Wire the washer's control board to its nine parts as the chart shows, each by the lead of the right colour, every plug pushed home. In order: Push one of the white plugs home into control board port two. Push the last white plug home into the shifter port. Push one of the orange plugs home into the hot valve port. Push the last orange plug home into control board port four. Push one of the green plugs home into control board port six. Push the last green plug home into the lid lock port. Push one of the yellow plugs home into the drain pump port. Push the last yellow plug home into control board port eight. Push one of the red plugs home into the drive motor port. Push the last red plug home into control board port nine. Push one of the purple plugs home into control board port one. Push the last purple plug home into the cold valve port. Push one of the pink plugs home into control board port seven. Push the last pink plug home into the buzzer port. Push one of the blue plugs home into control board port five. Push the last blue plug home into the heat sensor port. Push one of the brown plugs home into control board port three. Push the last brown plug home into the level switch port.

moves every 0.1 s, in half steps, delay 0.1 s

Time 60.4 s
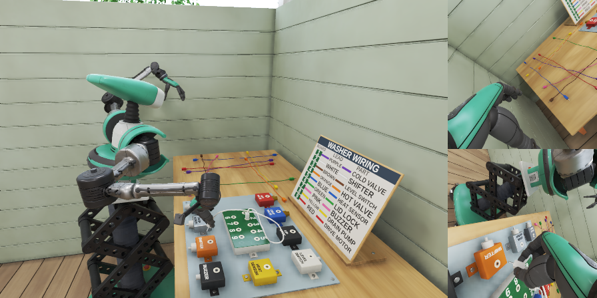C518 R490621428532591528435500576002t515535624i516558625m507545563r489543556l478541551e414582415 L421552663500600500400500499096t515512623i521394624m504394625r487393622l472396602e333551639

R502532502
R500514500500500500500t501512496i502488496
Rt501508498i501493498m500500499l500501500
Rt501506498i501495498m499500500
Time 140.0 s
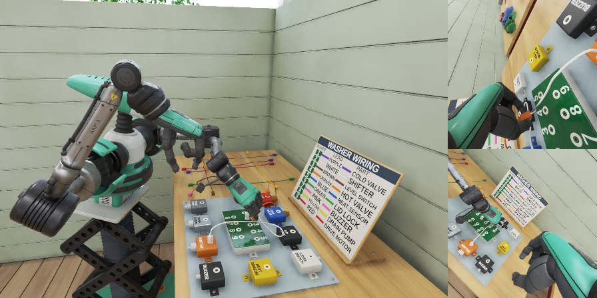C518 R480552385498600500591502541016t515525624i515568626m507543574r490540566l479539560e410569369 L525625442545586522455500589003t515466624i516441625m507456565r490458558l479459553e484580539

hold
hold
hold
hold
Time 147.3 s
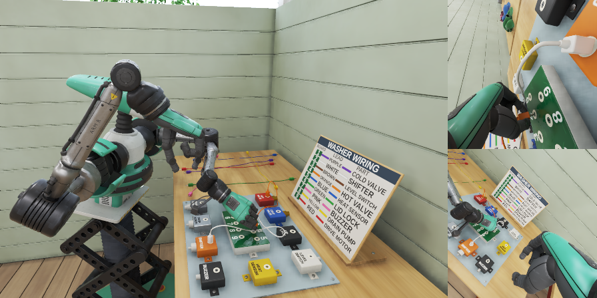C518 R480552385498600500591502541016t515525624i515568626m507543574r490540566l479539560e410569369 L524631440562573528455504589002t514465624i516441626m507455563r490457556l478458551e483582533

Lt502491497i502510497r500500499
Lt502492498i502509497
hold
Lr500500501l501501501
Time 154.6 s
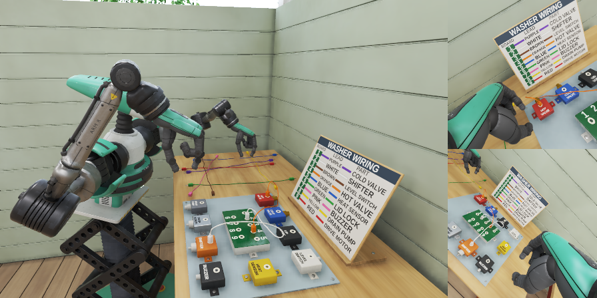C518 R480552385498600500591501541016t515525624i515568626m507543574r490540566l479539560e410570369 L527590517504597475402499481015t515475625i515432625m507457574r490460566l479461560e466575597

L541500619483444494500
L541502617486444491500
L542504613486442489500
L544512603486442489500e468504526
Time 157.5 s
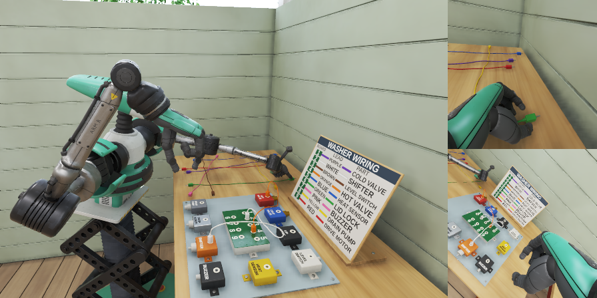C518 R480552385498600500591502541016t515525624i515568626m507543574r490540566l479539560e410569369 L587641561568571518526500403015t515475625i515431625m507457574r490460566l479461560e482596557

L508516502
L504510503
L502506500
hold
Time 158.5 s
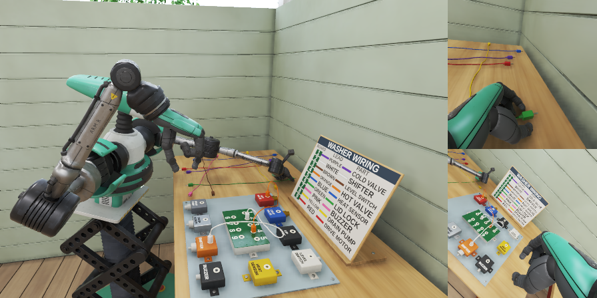C518 R480552385498600500591502541016t515525624i515568626m507543574r490540566l479539560e410569369 L588644561568571518526500403015t515475625i515431625m507457574r490460566l479461560e482597552

hold
Lt500497500i500503500
Lt500495500i500505500
L500502500500498500500i500505500
Lt499495500i500505500
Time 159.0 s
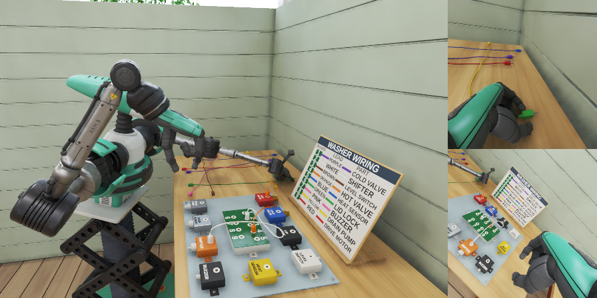C518 R480552385498600500591502541016t515525624i515568626m507543574r490540566l479539560e410569369 L588644561568571518526500403011t516472625i515435626m507457574r490460566l479461560e482597551

L500500500t499495500i500505500
Lt498495500i500506500
Lt499494500i501506500
Lt499494500i501506500
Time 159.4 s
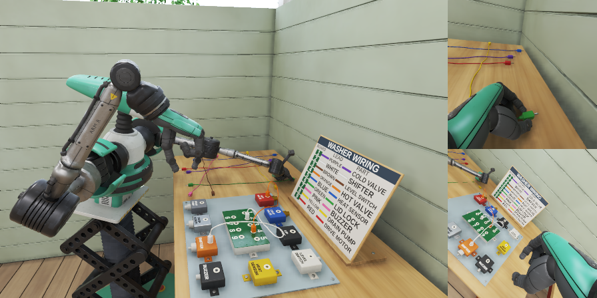C518 R480552385499600500591502541016t515525624i515568626m507543574r490540566l479539560e410569369 L588644561568571519527500404004t516467625i515440626m507457574r490460566l479461560e482596551

Lt499494498i501505498
Lt500488496i502511496m500500498r500499498l500500498
Lt501482493i503517493m500500497r500500497
L500498500t500490496i501509496l501500497
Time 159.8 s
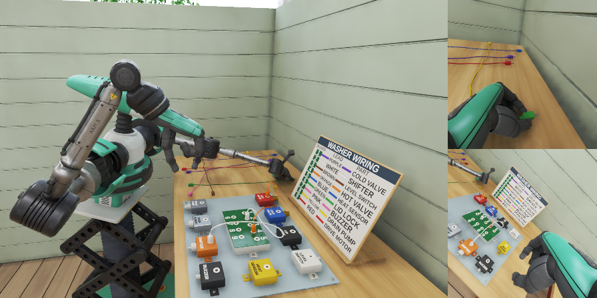C518 R480552385498600500591502541016t515525624i515568626m507543574r490540566l479539560e410570369 L588644561568571519527500404002t516466625i516441626m507457573r490460565l479460559e482596551

L500494500t499493497i500508497m500500497r500500497
L498486500502502500500m500500497r500500497l501500498
L492478498500504500500t500492498m500500497l500500498
L484468497500508500500i501507498m500500497r500500497l500500498
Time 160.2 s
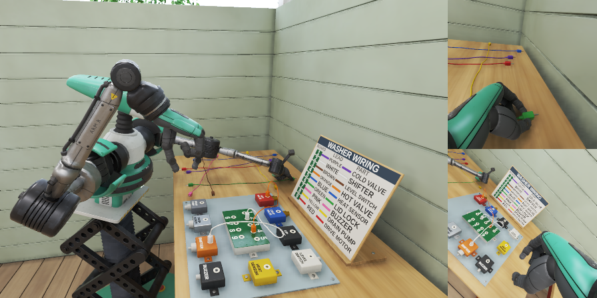C518 R480552385498600500591502541016t515525624i515568626m507543574r490540566l479539560e410569369 L588642561568571519526501403002t515466624i516441625m507457569r490460562l479460556e482596555

L474458497500512498500
L464448495500518498500t501490497i501509497m500500497r500499497l500499498
L455438493501522496500t502489496i502511496m500500497l500499498
L445426489501528496500t502487496i502513496m500500497r500499498l500499498e466474605
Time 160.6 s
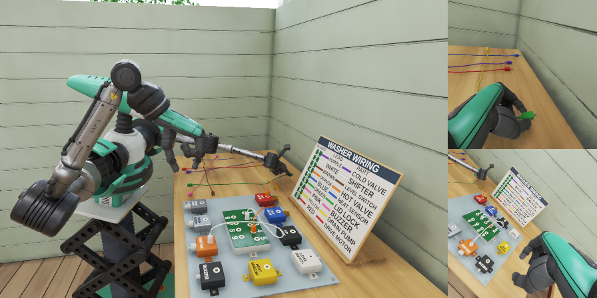C518 R480552385498600500591502541016t515525624i515568626m507543574r490540566l479539560e410569369 L583633560571570512517500401002t516466624i516441625m507456566r490460559l479460554e479595573

L433416486499532496500t502486495i503514495r500499498l500499498e458468606
L423408486499536496500t501484494i503516494m500499498e448466604
L417402485499540496500t501483494r500499499e439468598
L414398482499544494500i502517493r499499499e432466590
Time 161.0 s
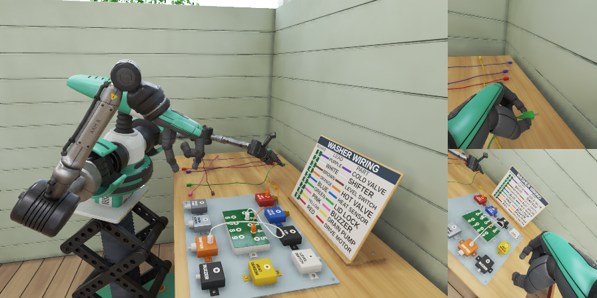C518 R480552385498600500591502541016t515525624i515568626m507543574r490540566l479539560e410570369 L569616557574567496494500400001t516465624i517442625m507456564r490459557l478459552e469588594

L414396482497544493500e431466580
L412398482497544495500e426466573
L412398482497546495500e421466565
L414396482497546495500
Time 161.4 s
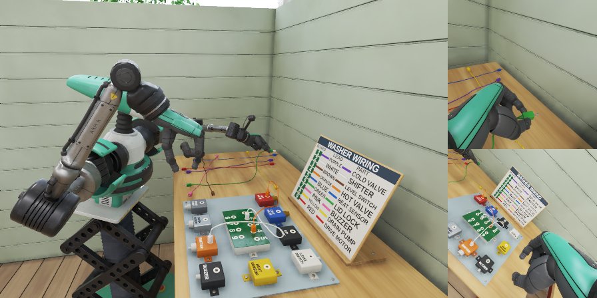C518 R480552385498600500591502541016t515525624i515568626m507543574r490540566l479539560e410570369 L551595553572564473465500406001t516465624i516442625m507455563r490458556l478459551e454581609

L414396482495544495500
L414394482495544495500
L414394482495544495500
L416394483495542495500
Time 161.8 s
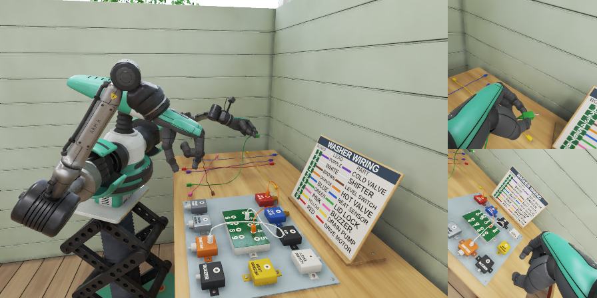C518 R480552385498600500591502541016t515525624i515568626m507543574r490540566l479539560e410570369 L533575548564560452439500421001t516465624i516442625m507455563r490458556l478459551e439576617

L416392481493540496500
L418390481493540496500
L418388481495538497500
L420388482495536497500
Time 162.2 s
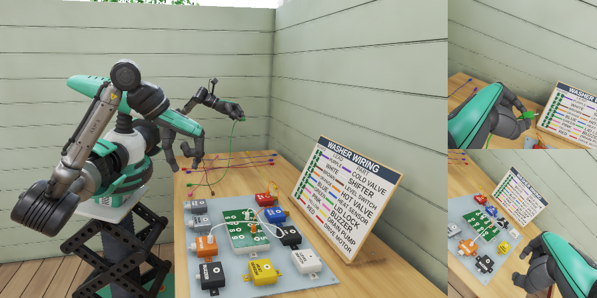C518 R480552385498600500591502541016t515525624i515568626m507543574r490540566l479539560e410570369 L516554544550557434420500439001t516465624i516442625m507455563r490458556l478459551e431574620

L420388482495536497500
L424388482495534497500e522480490
L430388484494532499500e538470483
L436388485494528499500t503483494i503516494r500499500
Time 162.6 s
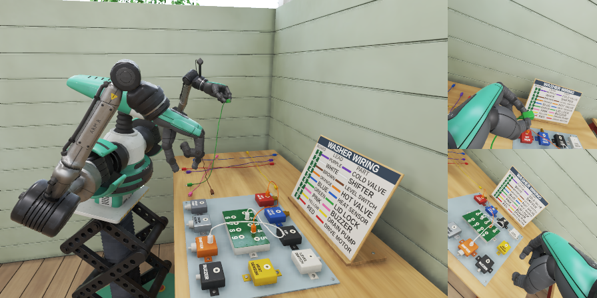C518 R480552385499600500591502541016t515525624i515568626m507543574r490540566l479539560e410569369 L500532541535554423409500458000t516465624i516443625m507455563r490458556l478459551e435570618

L446390487496526499500
L457398489498522500500
L471410492500522500500
L486428497504522501500
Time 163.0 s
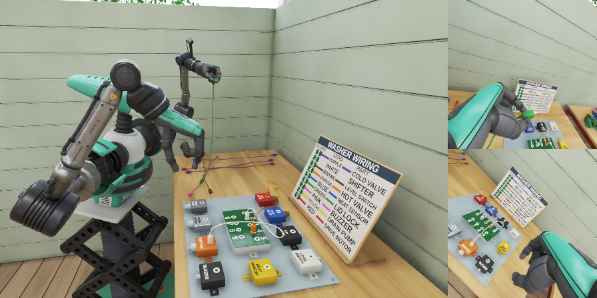C518 R480552385498600500591502541016t515525624i515568626m507543574r490540566l479539560e410569369 L489511538522552418403500474000t517463624i517443625m507455563r490457556l478459551e447560611

L501448504508522502500
L515472505514524501500
L524496503518526502500t501488496i502513495e519480477
L529518498522528501500t500493498i500508497
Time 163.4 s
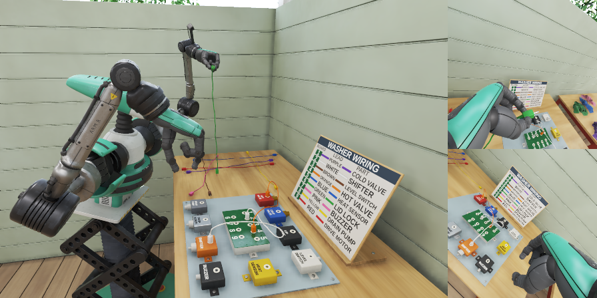C518 R480552385499600500591502541016t515525624i515568626m507543574r490540566l479539560e410570369 L489502539508559419400500490000t517464624i517443625m507455563r490457556l478459551e453554604

L532538492525532499500t500495499i500506498
L534560483527538497500
L532576474529542496500
L528586461530544494500t501493498
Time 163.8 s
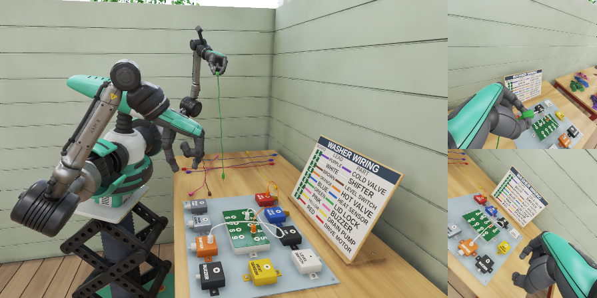C518 R480552385499600500591501541016t515525624i515568626m507543574r490540566l479539560e410570369 L495512537490572432401500515001t517465624i516442625m507455563r490457556l478459551e457557602

L525590446531546490500i501507498
L520588433529550488500i501506498
L516584422527550487500i501507498e535520470
L514580413526550485500t500493498e536514464
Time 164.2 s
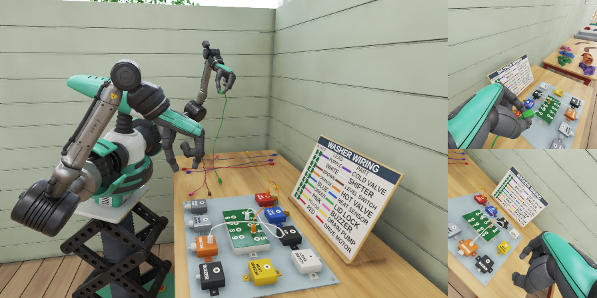C518 R480552385499600500591502541016t515525624i515568626m507543574r490540566l479539560e410570369 L499530526476586454411500546000t517464624i516443625m507455563r490457556l478459551e464562597

L515578407524550482500
L514574403522550480500t500491497i501509497
L515570399521550478500t501490497i502511496
L515566397517550477500t501488496i502512495
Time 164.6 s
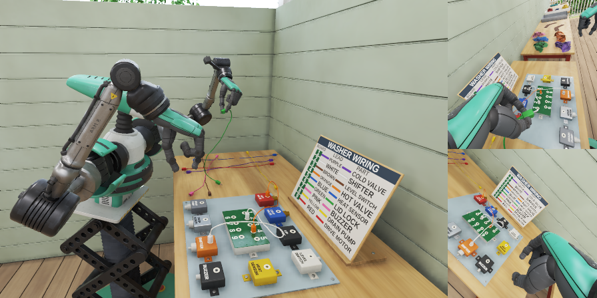C518 R480552385499600500591502541016t515525624i515568626m507543574r490540566l479539560e410569369 L502547509475594479433499574000t517464624i516443625m507455563r490457556l478459551e473564586

L513566397515550475500t501487495i503514494
L512568400512550474500t501485494i503515494e532512433
L511570404510550471500e524516442
L509576414508550471500
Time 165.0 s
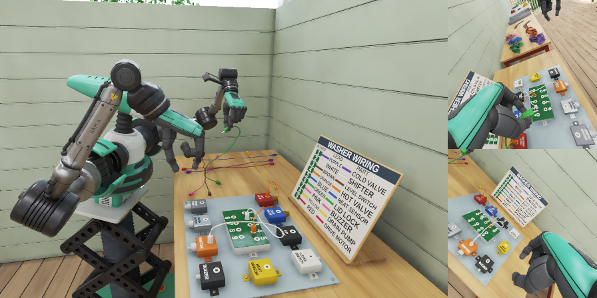C518 R480552385498600500591502541016t515525624i515568626m507543574r490540566l479539560e410570369 L505560489488599496464499593000t517464624i517444625m507455563r490457556l478459551e480567572

L508580422506550471500
L505590434502550470500
L503594444500550469500
L503602454498550471500
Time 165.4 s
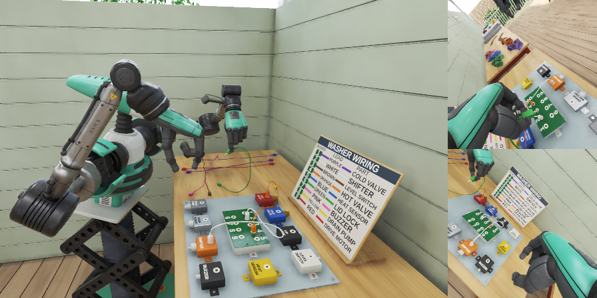C518 R480552385498600500591502541016t515525624i515568626m507543574r490540566l479539560e410569369 L508577473508600500498500600000t517464624i517443625m507455563r490457556l478459551e483575564

L501608464496550471500e500562500
L501610476493546474500e496562511
L499610485493542476500e492564519
L500606492492538480500t501487496i501514495e488564520
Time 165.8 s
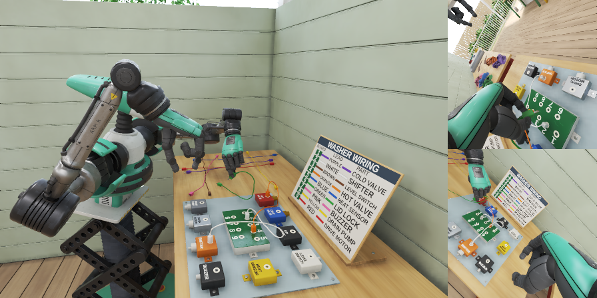C518 R480552385499600500591501541016t515525624i515568626m507543574r490540566l479539560e410570369 L509599466526596492531500595000t517464624i517443625m507455563r490457556l478459551e482587565

L499598494491532484500t501488496i501513495e486558518
L501584496493526486500t501490497i501511496
L498574498494520489500t501494499i501507498
L498558498495514493500
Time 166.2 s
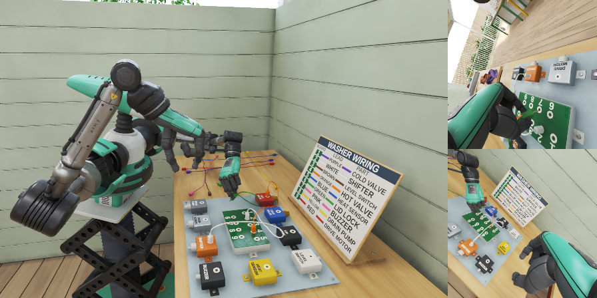C518 R480552385498600500591502541016t515525624i515568626m507543574r490540566l479539560e410569369 L509618464534592481551500586001t517465624i516442625m507455563r490457556l478459551e480598568

L500544500496508497500
L500530500498504498500t500493498
L500520500
L498510500500502500500
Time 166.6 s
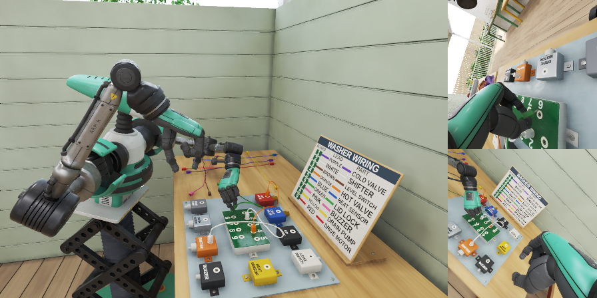C518 R480552385498600500591502541016t515525624i515568626m507543574r490540566l479539560e410569369 L509626464535591477555500583002t517465625i516442625m507455563r490457556l478459551e478602569

hold
hold
hold
hold
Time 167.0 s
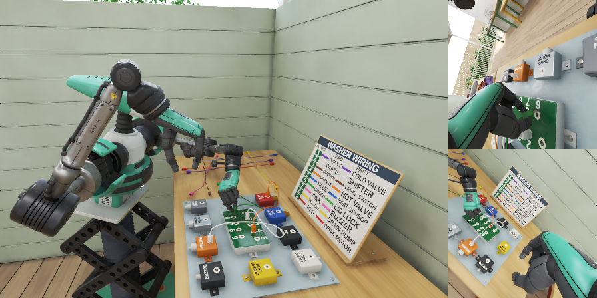C518 R480552385498600500591502541016t515525624i515568626m507543574r490540566l479539560e410569369 L509627464535591477556500583002t517465624i516442625m507455563r490457556l478459551e478602569

hold
hold
hold
L500500500
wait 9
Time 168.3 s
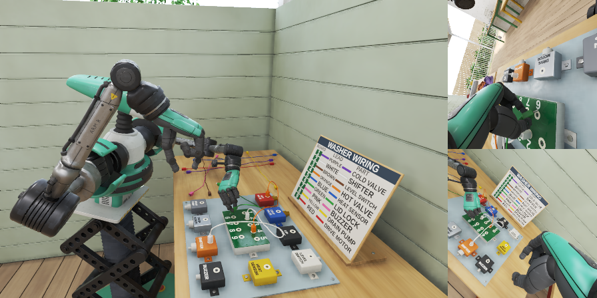C518 R480552385498600500591502541016t515525624i515568626m507543574r490540566l479539560e410569369 L509627464535591477556500583002t517466625i516442626m507455563r490457556l478459551e478602569

hold
hold
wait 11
Lt499493498m500500501
hold
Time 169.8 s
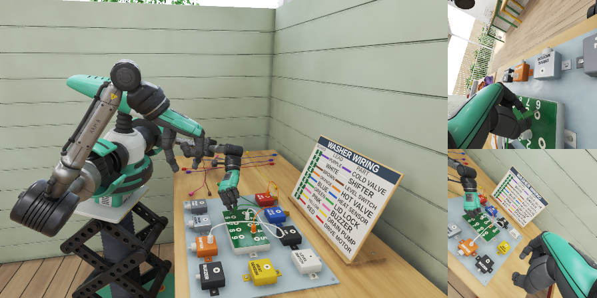C518 R480552385498600500591502541016t515525624i515568626m507543574r490540566l479539560e410569369 L509627464535591477556500583002t517466625i516442626m507455563r490457556l478459551e478602569

hold
hold
hold
hold
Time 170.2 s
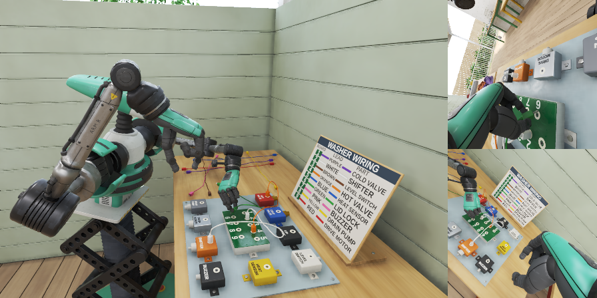C518 R480552385498600500591502541016t515525624i515568626m507543574r490540566l479539560e410569369 L509627464535591477556500583003t516466625i516441626m507455564r490457556l478459551e478602569

hold
hold
hold
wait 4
Lt502492498
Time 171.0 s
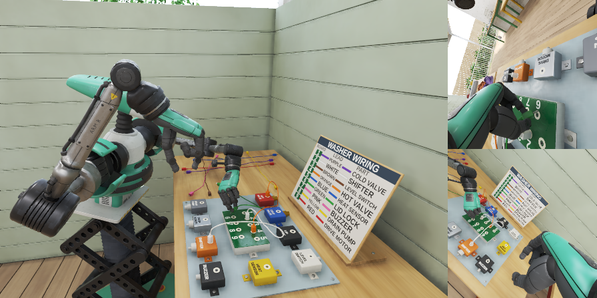C518 R480552385498600500591502541016t515525624i515568626m507543574r490540566l479539560e410569369 L509627464535591477556500583003t515466625i516441626m507455564r490457556l478459551e478602569

hold
hold
hold
hold
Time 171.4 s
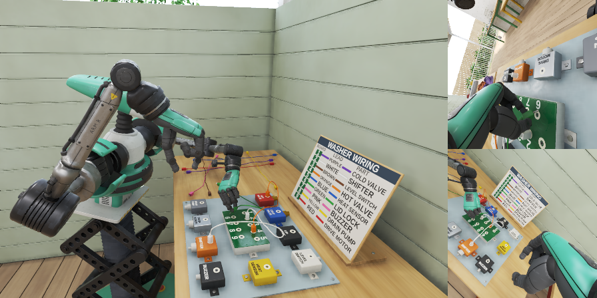C518 R480552385498600500591502541016t515525624i515568626m507543574r490540566l479539560e410569369 L509627464535591477556500583003t517466625i516442626m507455564r490457556l478459551e478602569

hold
hold
hold
hold
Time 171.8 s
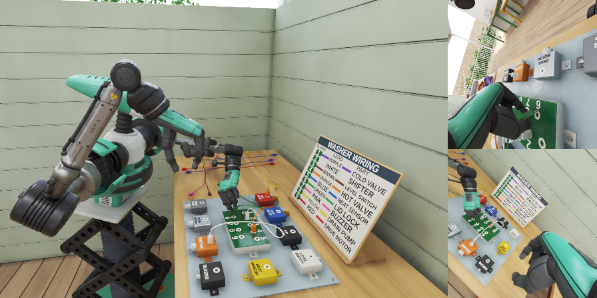C518 R480552385498600500591502541016t515525624i515568626m507543574r490540566l479539560e410569369 L509627464535591477556500583003t517466625i516441626m507455564r490457556l478459551e478602569

hold
hold
hold
hold
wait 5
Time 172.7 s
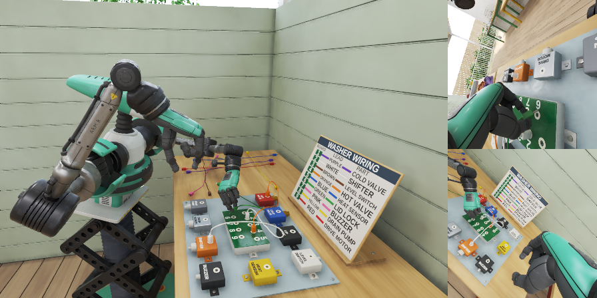C518 R480552385498600500591502541016t515525624i515568626m507543574r490540566l479539560e410569369 L509627464535591477556500583003t517466625i516441626m507455564r490457556l478459551e478602569

hold
hold
hold
hold
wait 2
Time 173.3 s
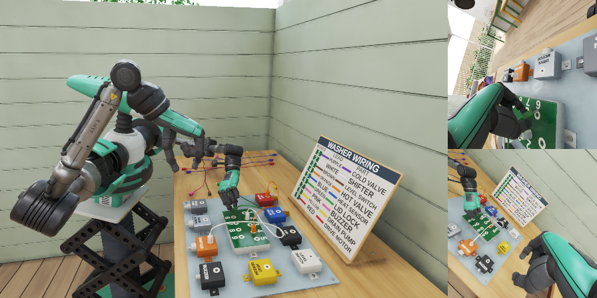C518 R480552385498600500591502541016t515525624i515568626m507543574r490540566l479539560e410569369 L509627464535591477556500583003t517466625i516441626m507455564r490457556l478459551e478602569

hold
hold
hold
hold
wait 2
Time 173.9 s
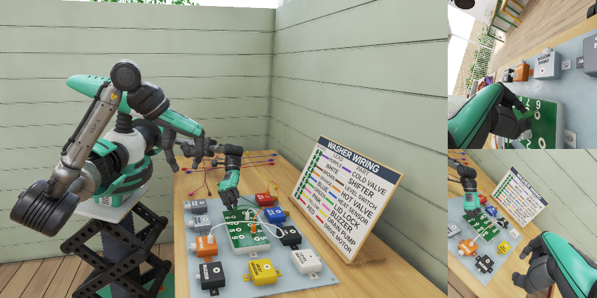C518 R480552385498600500591502541016t515525624i515568626m507543574r490540566l479539560e410569369 L509627464535591477556500583003t517466625i516441626m507455564r490457556l478459551e478602569

hold
hold
hold
hold
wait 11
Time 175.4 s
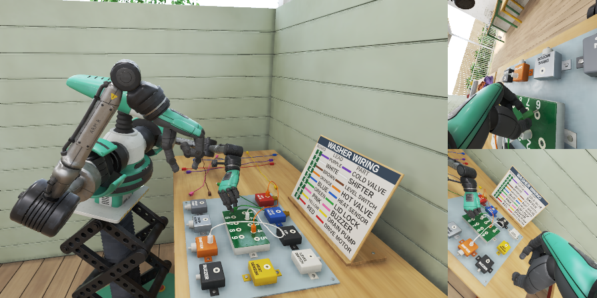C518 R480552385498600500591502541016t515525624i515568626m507543574r490540566l479539560e410569369 L509627464535591477556500583003t517466625i516441626m507455564r490457556l478459551e478602569

hold
hold
hold
hold
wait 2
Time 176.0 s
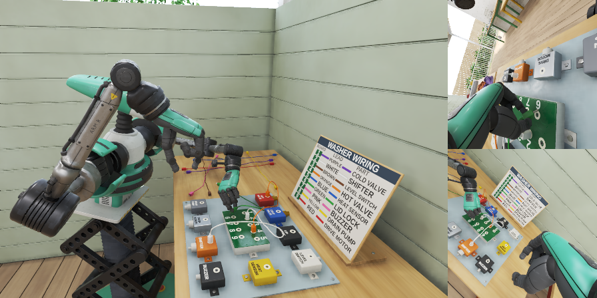C518 R480552385498600500591502541016t515525624i515568626m507543574r490540566l479539560e410569369 L509627464535591477556500583003t517466625i516441626m507455564r490457556l478459551e478602569

hold
hold
hold
hold
hold
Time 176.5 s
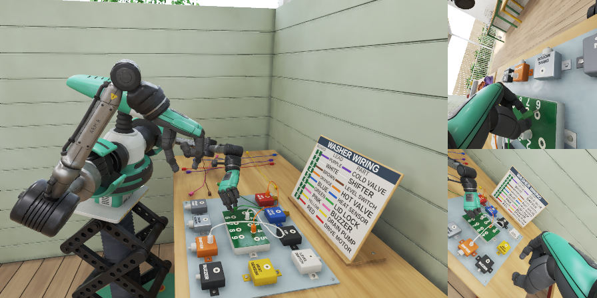C518 R480552385498600500591502541016t515525624i515568626m507543574r490540566l479539560e410569369 L509627464535591477556500583003t517466625i516441626m507455564r490457556l478459551e478602569

hold
hold
hold
Lt499492498
